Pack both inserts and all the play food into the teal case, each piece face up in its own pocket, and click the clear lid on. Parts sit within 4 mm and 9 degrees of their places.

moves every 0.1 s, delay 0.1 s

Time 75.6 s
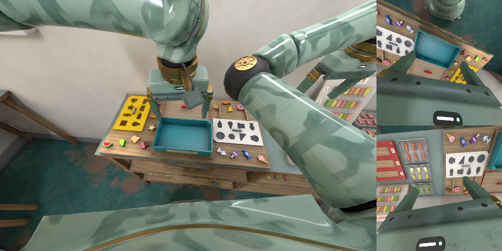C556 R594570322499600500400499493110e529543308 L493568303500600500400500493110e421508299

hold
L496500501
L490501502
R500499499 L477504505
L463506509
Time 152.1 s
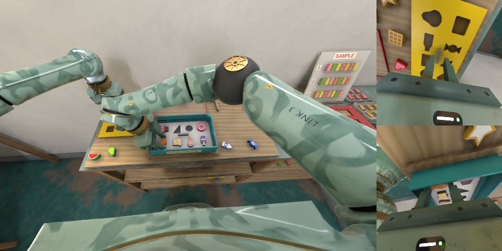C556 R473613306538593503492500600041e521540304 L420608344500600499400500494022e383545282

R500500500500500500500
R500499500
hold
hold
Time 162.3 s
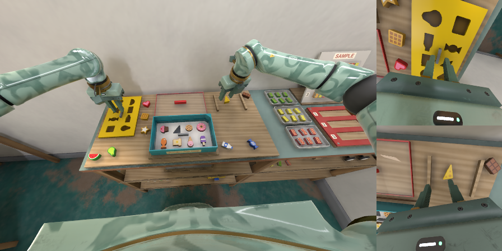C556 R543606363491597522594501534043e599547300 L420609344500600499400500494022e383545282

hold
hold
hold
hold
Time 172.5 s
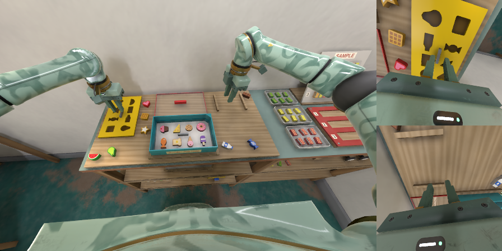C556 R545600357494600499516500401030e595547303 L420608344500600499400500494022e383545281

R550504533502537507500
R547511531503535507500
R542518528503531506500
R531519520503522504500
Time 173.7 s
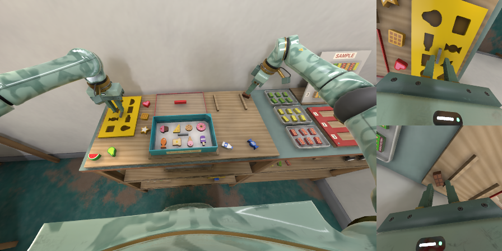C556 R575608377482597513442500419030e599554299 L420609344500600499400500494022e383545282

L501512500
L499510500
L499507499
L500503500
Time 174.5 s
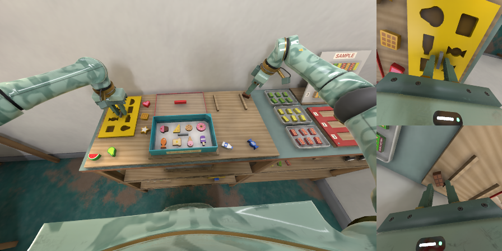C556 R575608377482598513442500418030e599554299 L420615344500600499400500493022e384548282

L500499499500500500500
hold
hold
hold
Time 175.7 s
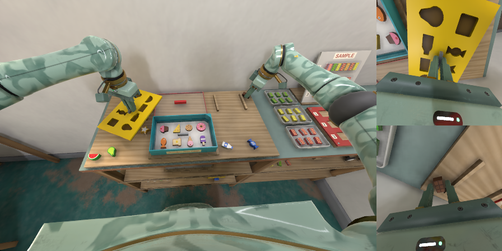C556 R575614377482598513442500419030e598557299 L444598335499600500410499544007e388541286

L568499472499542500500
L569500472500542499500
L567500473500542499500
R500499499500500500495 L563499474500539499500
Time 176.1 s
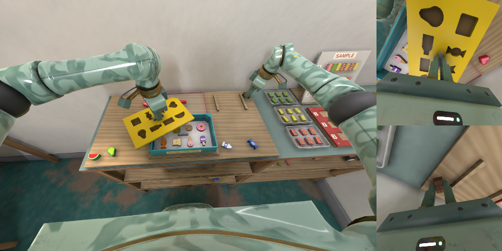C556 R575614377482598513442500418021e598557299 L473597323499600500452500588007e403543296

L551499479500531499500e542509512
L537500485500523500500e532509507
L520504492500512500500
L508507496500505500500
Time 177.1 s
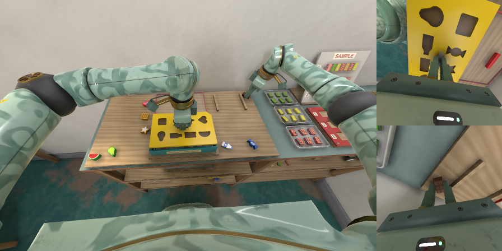C556 R575615377482598513442500418021e597557299 L493600315499600500494500600007e422548302

L499503499
L499505499500500499500
L499505499
L500504499
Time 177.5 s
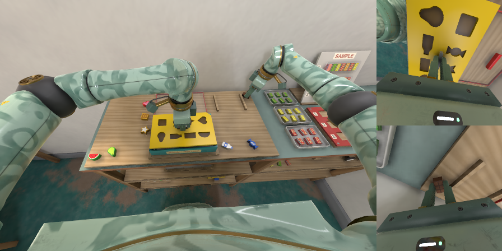C556 R575615377482598513442500418021e598557299 L493601315500600500494500600007e421549301

L500504499
L500505500
L500506500
L500505499
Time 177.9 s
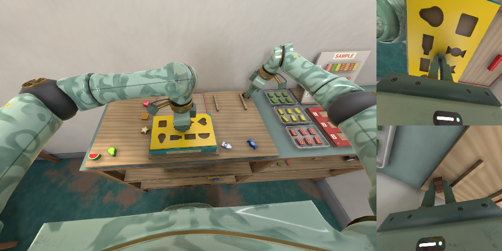C556 R575615377482598513442500418021e597557299 L493603315500600500494500600007e421551301

L500505499
L500505499
L500506500
L500505500
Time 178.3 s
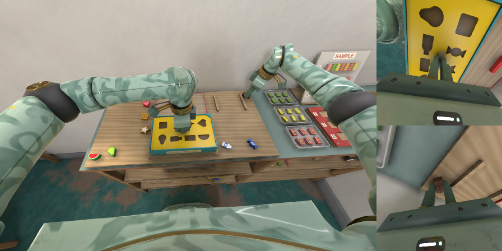C556 R575615377482598513442500418021e597557299 L493606315500600500494500600007e421553301

L499505500
L499504499
L500503499
hold
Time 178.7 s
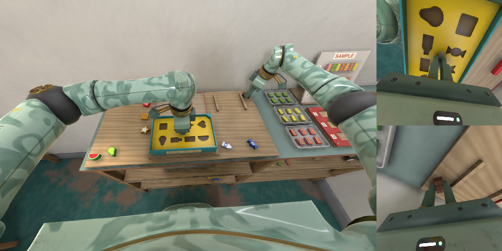C556 R575615377482598513442500418021e597557299 L493608315500600500494500600007e421554300

hold
L500500500500500499512
hold
hold
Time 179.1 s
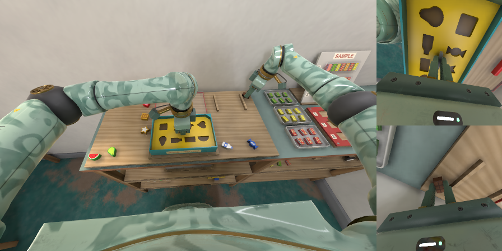C556 R575615377482598513442500418021e597557299 L493608315500600500494500600007e421555300

hold
hold
R500494500 L500495499
R500485500 L500488499
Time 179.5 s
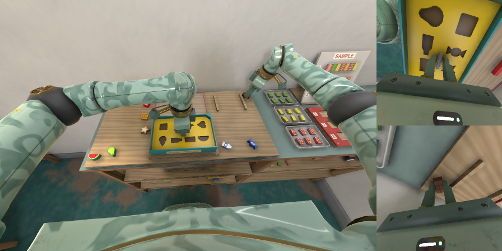C556 R575615377482598513442500418021e597557299 L493608315501600500494500600019e421555300

R498472497500497500500 L496481498500501500500
R493460493500492500500 L489478497500502500500
R486463487500482500500 L476483494500506500500
R478475480500472500500 L461492490500511501523e464499489
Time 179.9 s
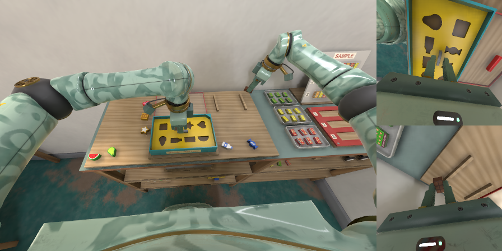C556 R573602376481597512449501414021e600552299 L490601314501600500496500600019e419550301

R473489475499464500500 L448498487500514501500e452506481
R470496473499460500500 L440500485499516500500
R469499471499458501500 L435500484499517500500
R470499471500458501500 L435500484500518501500
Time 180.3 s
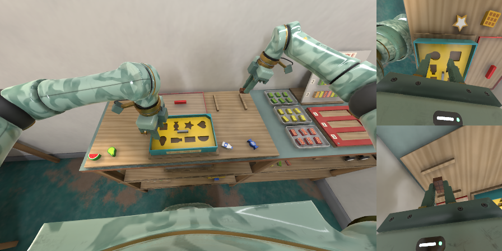C556 R562598365478598501499501400021e602548298 L468600309501600500517500599042e400551293

R471500471500459501500 L435502484500518501500
R470500471499459500500 L435505483500518501500
R471499472499458500500 L437512484500517501500e458507444
R472499472500458500500 L441520486499516501500
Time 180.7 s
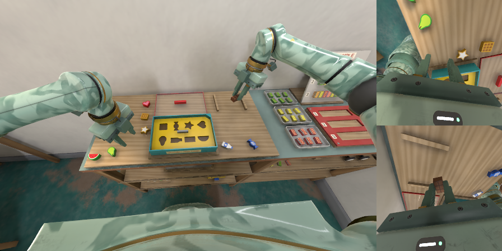C556 R550598354482598488556500417021e601547300 L441601303501600501541499591042e377552274

R472500472500458500500 L453522489499512501500
R472500472500459500500 L469517492500508501500
R472499473500459500500 L484510496501505501500
R473500473499459500500 L494504498
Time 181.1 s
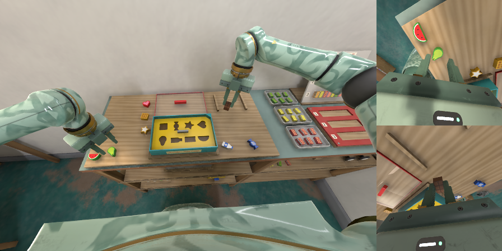C556 R538598342492598481593500464021e596544303 L424609299500600500555500583042e367553255

R473500474499459500500
R472500474500458501500 L500500500
R472499474500458501500
R472499474500459500500
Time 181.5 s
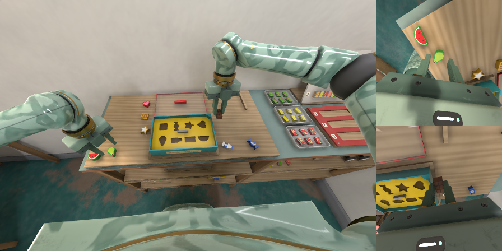C556 R526598331505598480597500524021e588540307 L423609299500600500556500583042e366553253

R472499475500459500500
R472499476500459500500e472494508
R472500476499459500500
R471500476500459501500
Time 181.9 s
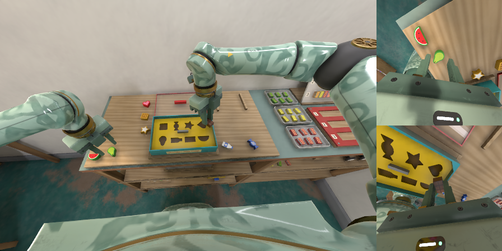C556 R514598320516598487566499575021e577536311 L423609299500600500556500583042e366553253

R471499476500460501500
R472499476500460500500
R476503480500466500500
R481509485500474500500
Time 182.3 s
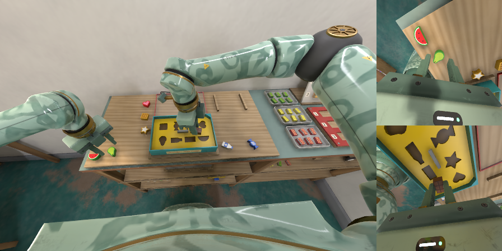C556 R502598310521598498513499599021e564532313 L423609299500600500556500583042e366553253

R489513491499484500500
R495514495500493501500
R499510498500498501500
hold
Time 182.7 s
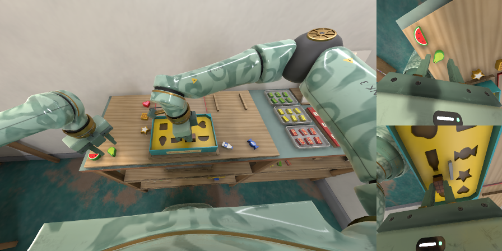C556 R498603307520598502493499600021e557533313 L423609299500600500556500583042e366553253

hold
R500500500
hold
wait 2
R501500499 L500504500
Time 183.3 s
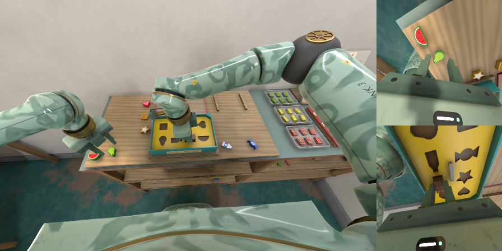C556 R498604307520598502493499600021e557534313 L423609299500600500556500583042e366553253

R501502499500501500500 L500509500
R500504500 L500512499
R500504500 L500512499
R500504500 L500509500
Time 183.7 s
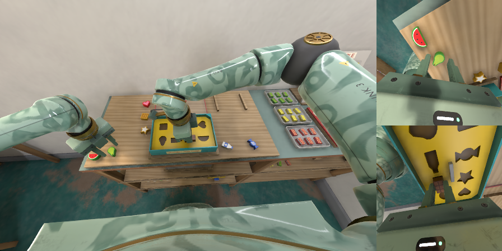C556 R498605307520598502494500600021e557535313 L423613299500600500556500583042e367555253

R500504499 L500506500
R500503500 L500503500
R501502500
hold
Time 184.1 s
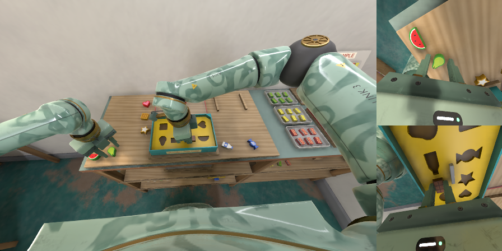C556 R498607307520598502494500600021e557536313 L423616299500600500556500583042e367556253

hold
hold
L500499499500500500481
hold
hold
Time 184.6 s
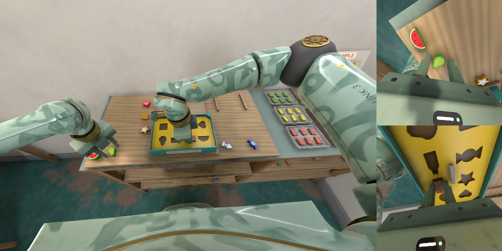C556 R498607307520598502494500600021e557536313 L423616299500600500556500583040e367556253

L500500500
hold
L501500500500500500495
hold
hold
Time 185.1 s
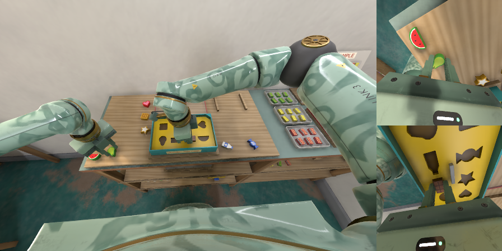C556 R498607307520598502494500600021e557536313 L423616299500600500556500583027e367556253

hold
R500500500500500500510
R500500500500500500505
hold
hold
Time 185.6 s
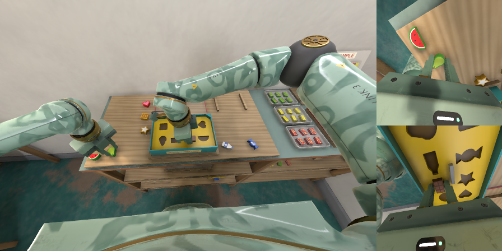C556 R498607307520598502494500600026e557536313 L423616299500600500556500583027e367556253

R500496499 L504495500500501500500
R500489499 L512487502500504500500
R503482499500501500500 L526476505500508500500
R508479499500503501500 L544464507500512500500
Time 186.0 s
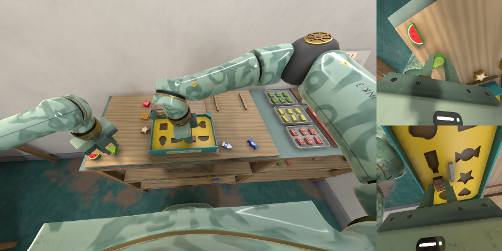C556 R499604307520598502494499600026e557535313 L427612299500600500559500581027e368556255

R519482498500508503508 L558462510500516500500
R533491497500514506500 L565472511499519500500
R546497495501520508500e564513490 L567485512499519500500
R556500494501524509500 L566494511500519500500
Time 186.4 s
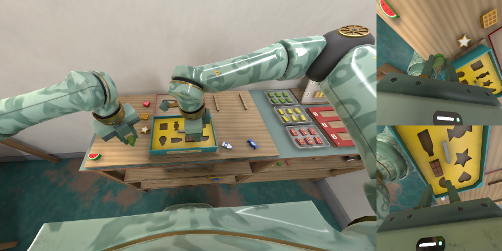C556 R508599306514599500509499600034e568532312 L451599304499600500577501564027e380554276

R557502493502524509500 L557502509501516499500
R552506494502522508500 L543509507501513499500
R539512496502517506500 L526513504500508499500e524517509
R525520498501511503500 L510514502
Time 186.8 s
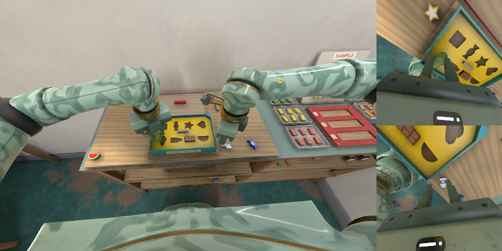C556 R530600305501600500541500591034e599538301 L472601307499600500589501546027e400556292

R513522498501506501500 L502512500
R504517499
R501510499
hold
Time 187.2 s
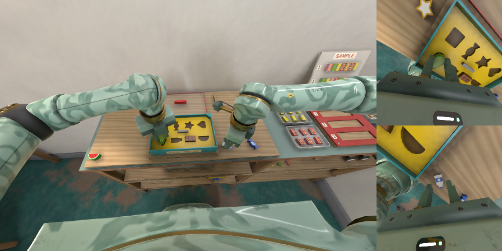C556 R536608304499600501548500588034e607543295 L473605307500600500589500545027e403560292

hold
hold
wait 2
R499505500 L500501499
R499510500500499500500 L500503499500501500500
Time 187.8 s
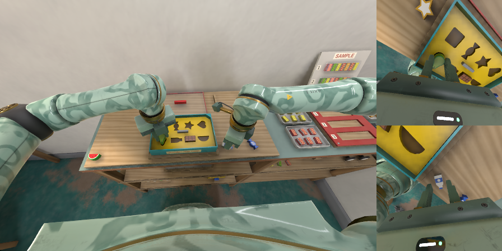C556 R536609304499600501547499588034e607544295 L473605308500600500589500545027e403560292

R500512500 L500504499
R501512499 L500504499
R500509499 L500504499
R500506500 L500504499
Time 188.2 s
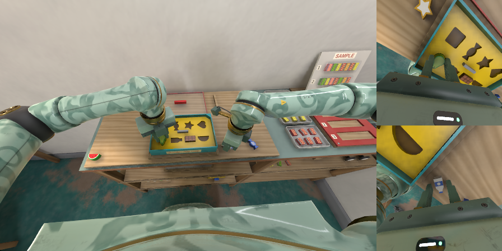C556 R536614304499600501547500588034e607546295 L473606307500600500590500544027e403562292

R500503500 L500503500
L500502500
L500501500
hold
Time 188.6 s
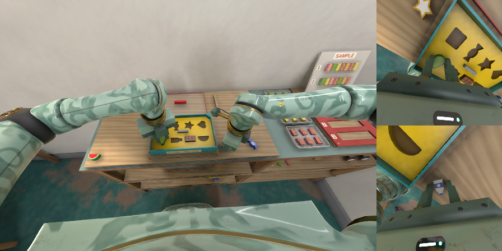C556 R535615304499600501547500588034e607547295 L473608307500600500590500544027e403563291

hold
R500500500500500500481
hold
hold
hold
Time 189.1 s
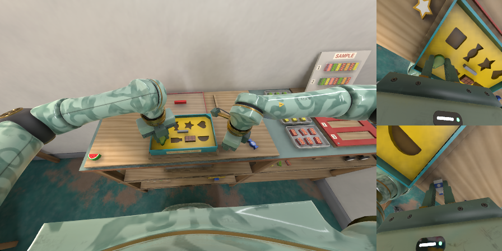C556 R536615304499600501547500588019e607547295 L473608307500600500590500544027e403563291

hold
R500500499500500500495
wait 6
L500500499500500500510
L500500499500500500506
hold
hold
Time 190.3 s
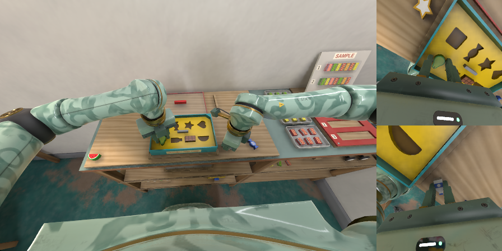C556 R536615304499600501547500588019e607547295 L473608307500600500590500544033e403563291

R500496499 L500494500
R500489499 L500486500
R499478500 L495478499501498500500
R498466500 L487473496500493500500
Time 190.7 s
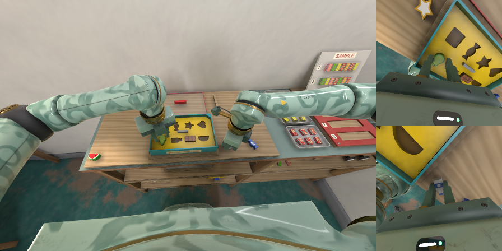C556 R536612304499600501547500588019e607546295 L473604307500600500589500545033e403561292

R491463500500497500500 L471476492500485500500
R480471501500494500500 L453488488500477500500e457486475
R465482502500489500500 L439497485500470500503e446492459
R450492503500485500500 L431500484499466500500e442491447
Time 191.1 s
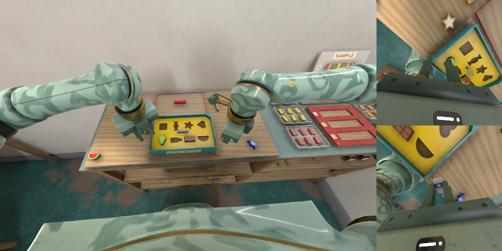C556 R530599304499600501542499591019e604540298 L459597304500600501576500565033e392552288

R440498502500482500500 L429502483499465500500
R436501502500480500500 L429507482499465500500
R437500503500480500500 L431514482500466501500
R440500503500481501500 L434524483500467501500
